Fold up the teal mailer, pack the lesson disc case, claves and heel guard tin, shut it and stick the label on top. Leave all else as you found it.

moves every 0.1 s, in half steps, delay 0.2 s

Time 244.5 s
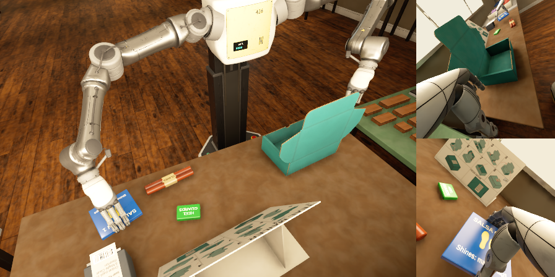C544 R412681354502600496566496425104t508482629i525618631m507618634r488618629e401588449 L637665462500600500556500583059t510500634i516397635m507453580r489456572e682572553

R598488549500476500500t497509502
R598486549500476500500t497509502
R600486548501476498500t497510502m500488502
R598486549501476498500t497510502e505484495
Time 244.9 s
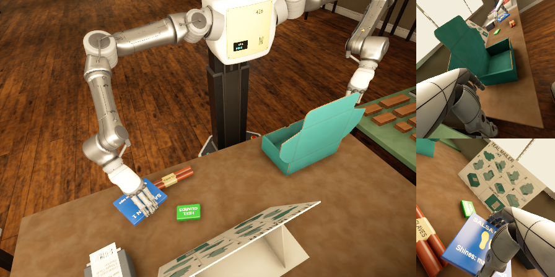C544 R433679365502600497578496437104t508481628i525618631m507617634r489618629e399582453 L637665462500600500556500583059t510500634i516397635m507453580r489456572e682572553

R598488549500474500500t497509502i500494502e508486490
R597486547500476500500t497509502
R598488549500476498500t497509502r500494502
R598488549500476498500t497509502
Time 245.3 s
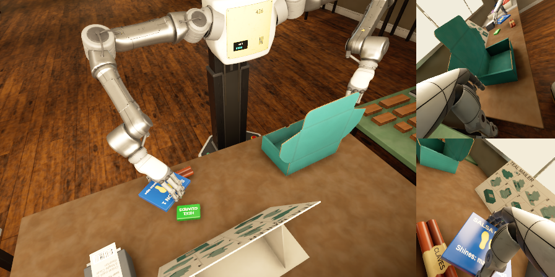C544 R454677375502600497588497452104t508481629i525618631m507617634r489618629e400578452 L637665462500600500555500583059t510500634i516397635m507453580r489456572e682572553

R595488547500476500500t497509502i499494502
R595488547502476500500t497509502
R598488549501476498500t497509502r500494502e520508473
R598488549500476498500t497509502e525508467
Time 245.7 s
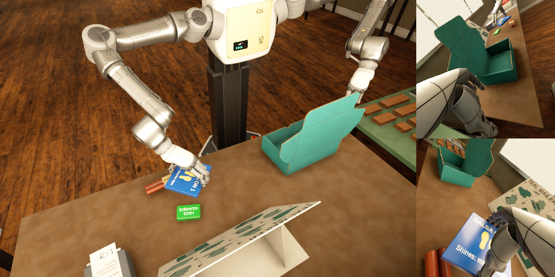C544 R474675385503600498595497468104t508481628i525618631m507617634r488618629e402579449 L637665462500600500556500583059t510500634i516397635m507453580r489456572e682572553

R598486549500476498500t497509502r501493502
R596488549500476500500t497509502
R596488549500478500500t497509502
R595488547500478498500t497510502r500493502
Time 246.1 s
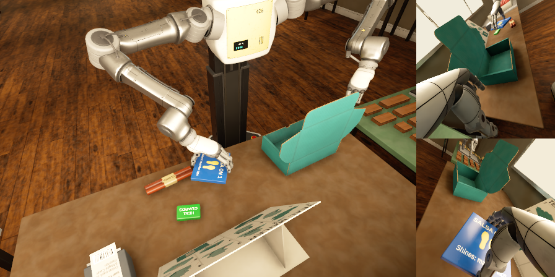C544 R492673394504600498599496484104t508481628i524618631m506617634r488618629e406580444 L637665462500600500556500583059t510500634i516397635m507453580r489456572e682572553

R595488547500476498500t497510502
R596488549500476498500t497510502e553520455
R596488549500476500500t497509502r500492502
R596488549500476500500t497509502
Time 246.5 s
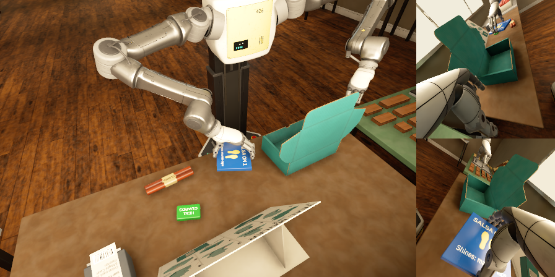C544 R515670405504600499600496503104t508481628i524618631m506617634r488617629e416586434 L637665462500600500556500583059t510500634i516397635m507453580r489456572e682572553

R596488549500476500500t497509502
R594488548500476498500t497510502i500495502
R594488548500476498500t497510502
R595488547500478498500t497510502e586516457
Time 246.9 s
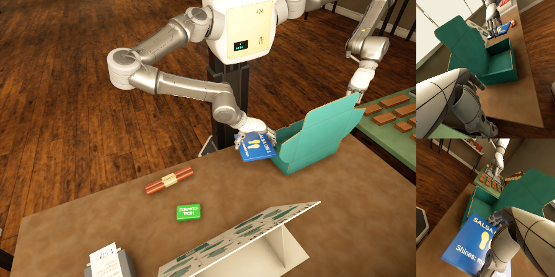C544 R536668415503600499598497521104t508481628i524618631m506617635r488617629e431592424 L637665462500600500556500583059t510500634i516397635m507453580r489456572e682572553

R597490547500478500500t497509502
R598492540500480500500t497509502
R601496534502482500500t497509502
R600506522501488498500t497510502
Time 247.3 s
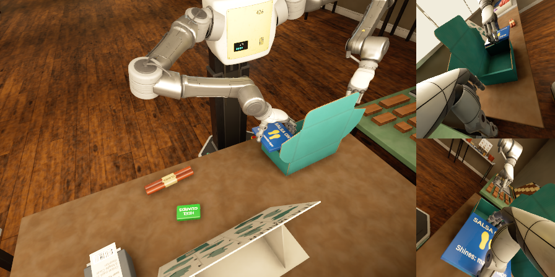C544 R554667424503600500594497535104t508481628i525618632m506617635r488617629e445594417 L637665462500600500556500583059t510500634i516397635m507453580r489456572e682572554

R600514507501494498500t497510502r501493502
R582516499t497510502
R541508499t497509502
R506500501t497509502r500492502
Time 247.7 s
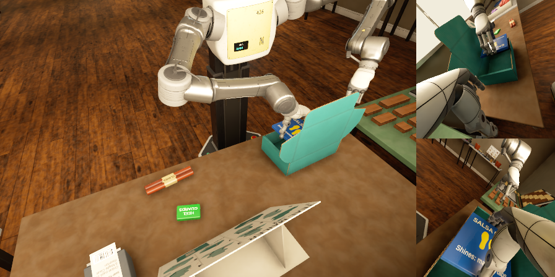C544 R579669428503600502590497544104t508481628i525618632m506617635r488617629e472601412 L637665462500600500556500583059t510500634i516397635m507453580r489456572e682572554

Rt497509502m500488502
Rt497510502
R498498500t497510502
Rt497510501
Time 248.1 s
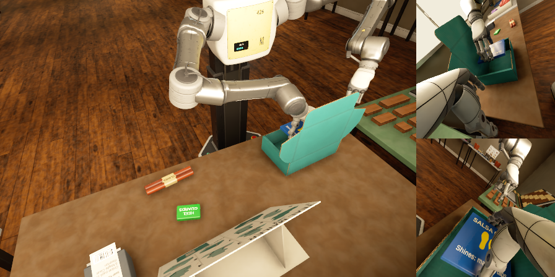C544 R582669428503600502590496544104t508481628i525618632m506617635r488617629e472601412 L637665462500600500556500583059t510500634i516397635m507453580r489456572e682572554

R498500499t497510501
R493500497t497509502
Rt496509502
R496498501t496509502
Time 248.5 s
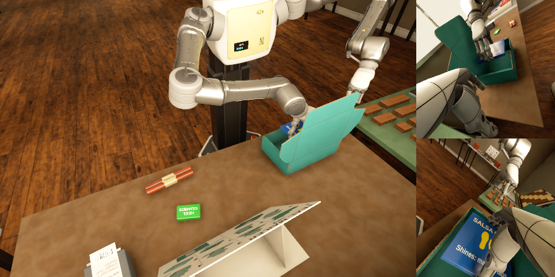C544 R582670428504600502590496544104t508481628i525618632m506617635r488617629e472601412 L637665462500600500556500583059t510500634i516397635m507453580r489456572e682572554

Rt497510502
Rt496510502
R499518502t496510502e506502501
R497548505t496510502e509522504
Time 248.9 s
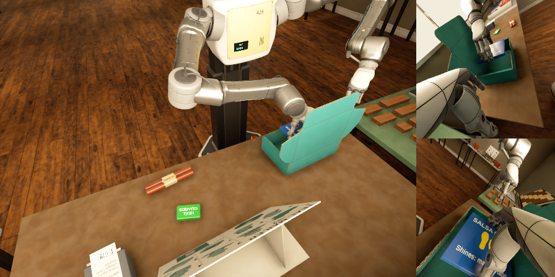C544 R581670428504600502590496544104t508481628i525618632m506617635r488617630e472601412 L637665462500600500556500583059t510500634i516397635m507453580r489456572e682572554

R495566505t496510502e510542508
R497566505t496510502
R497558503t496510502
R497552503t496510502i500496501
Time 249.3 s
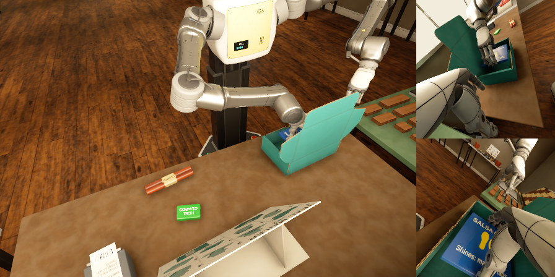C544 R581682428503600502590496544104t508481628i525618632m506617635r488617630e474608413 L637665462500600500555500583059t510500634i516397635m507453580r489456572e682572553

R496544501t496510502
R499536502t496510501
R499528502t496510502
R496522501t496509502m501488502
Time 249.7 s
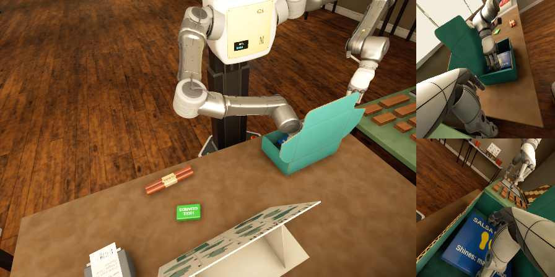C544 R581692428504600502590496544104t508481628i525618631m506617635r488617630e475615415 L637665462500600500556500583059t510500634i516397635m507453580r489456572e682572553

R496512501t496509502
Rt496510502m501489502
R499502502t496510502
Rt496510502
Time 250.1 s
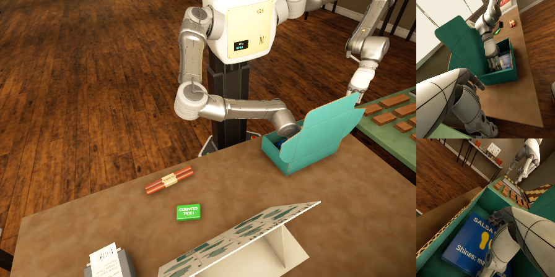C544 R581695428504600502590495544104t508481628i525618631m507617635r488617630e475617416 L637665462500600500556500583059t510500634i516397635m507453580r489456572e682572553

R498498500500500500500t496510502
Rt496510502
Rt496510502m500487502
Rt496510501
Rt496510501
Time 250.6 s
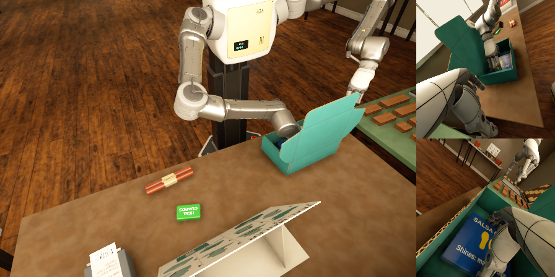C544 R581695428505600502590495543104t508481628i525618631m507617635r488617630e475617416 L637665462500600500556500583059t510500634i516397635m507453580r489456572e682572553

Rt498505501i500498501m500493501r500496501
Rt500500501i500499500m500499500r500499500
Rt500499500i500501500m500501500r500501500
Ri500501499m500501499r500501499
Rt500500499i500501499m500501499r500501499
R499498502t500499499i500501499m500501499r500501499
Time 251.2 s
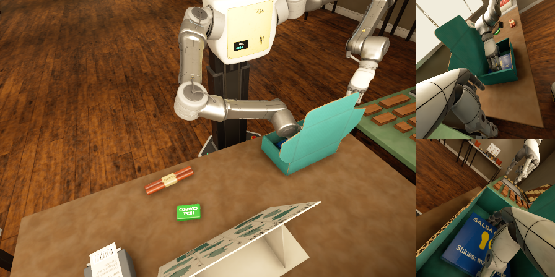C544 R581695428504600502590495544104t507479628i525619631m507619635r488619629e475617416 L637665462500600500556500583059t510500634i516397635m507453580r489456572e682572553

Rt499495498i500505497m500504498r500504497
Rt499492497i500508495m500508494r500509494
Rt499495498i500506496m500508493r500507495
Rt500499500m500505495
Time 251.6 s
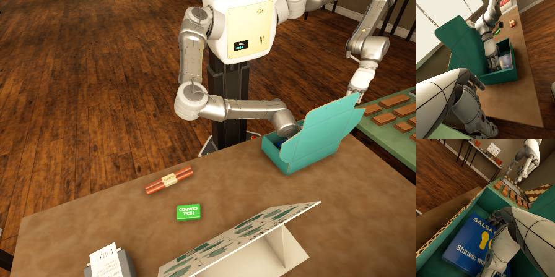C544 R581695428504600502590495544104t507475626i525624628m507623632r488623626e475617416 L637665462500600500556500583059t510500634i516397635m507453580r489456572e682572553

Rt500501500m500501498
Rt500501500
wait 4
R497498503
R497498503499500502500
hold
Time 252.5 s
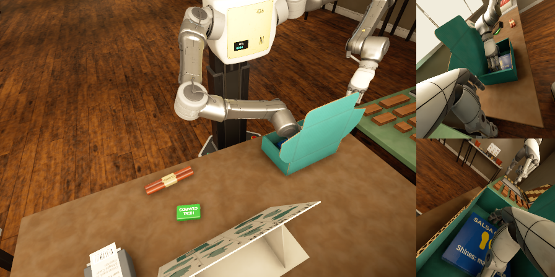C544 R581695428504600502590495544104t507476626i525627626m507627627r488627623e475617416 L637665462500600500556500583059t510500634i516397635m507453580r489456572e682572553

hold
hold
R497464503
R497430503
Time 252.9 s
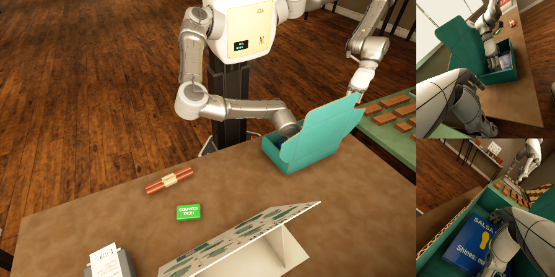C544 R581695428503600501590497544104t507476626i525627626m507627627r488627623e475616416 L637665462500600500556500583059t510500634i516397635m507453580r489456572e682572553

R496414501
R499414502
R498412500
R498418500e498446490
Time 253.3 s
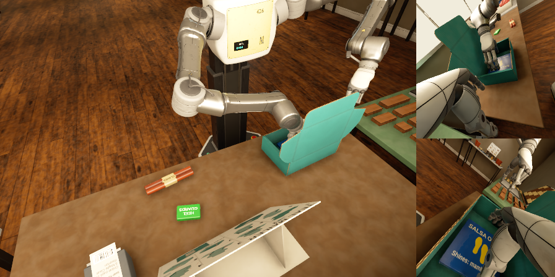C544 R581681428504600501590496543104t507476626i525627626m507627627r488627623e473607413 L637665462500600500556500583059t510500634i516397635m507453580r489456572e682572553

R496448501
R499480502
hold
hold
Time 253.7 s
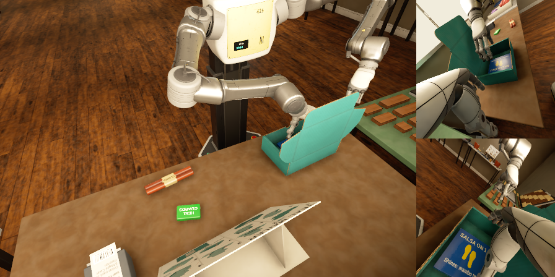C544 R581668429503600501590497544104t507476626i525627626m507627627r488627623e472600412 L637665462500600500556500583059t510500634i516397635m507453580r489456572e682572553

hold
Rt500501501i500498502m500499500
Rt501505503i500493505m500496502r500498502
Rt501511506i500488508m500491506r500493505
Rt502513506i500487507m500489507r500489507
